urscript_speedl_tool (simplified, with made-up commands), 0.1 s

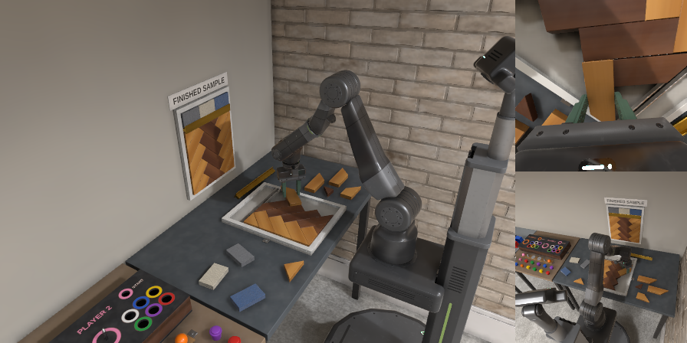R 99 899 1402, 0 100 0, -98 0 -20, 49. Base. Camera 946, -2 49 87, 100 5 0

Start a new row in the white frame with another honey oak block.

speedl(in_tool([0.000, 0.001, 0.038, 0.00, 0.00, 0.00]), a=5)
rq_move(153)
set_base([0.000, 0.000, 0.00])
